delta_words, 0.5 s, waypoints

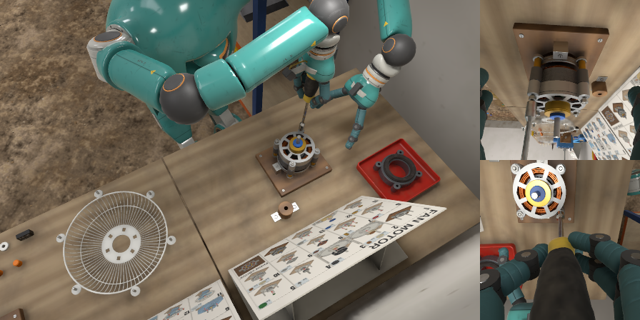R 147 675 528, 0 100 0, -52 0 85, 15, tips 0 -17 145, 12 15 146, -12 16 146. L 227 796 531, -50 82 -28, 49 -1 -87, 126, tips 0 75 146, 12 -74 147, -12 -74 147. Base. Camera 930, -2 88 47, 100 3 0

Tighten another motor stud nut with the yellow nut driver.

R left 2 away 1 ccw 44 close 15t500520491i500484493m500486494 L right 0t500501500i500501500m500501500 B500500500
